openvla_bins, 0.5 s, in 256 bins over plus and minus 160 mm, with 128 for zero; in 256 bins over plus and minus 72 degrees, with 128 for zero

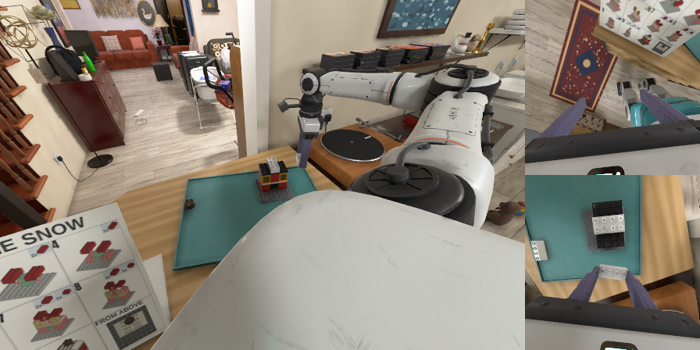R 143 -61 699, 0 76 65, 3 -65 76, 62. L -301 251 -63, 0 76 64, 50 -56 66, 128. Base. Head -60 40. Camera 533, 0 -76 -65

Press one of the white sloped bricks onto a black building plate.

103 122 116 127 179 171 104 128 128 128 128 128 128 255 128 128 128 128 128
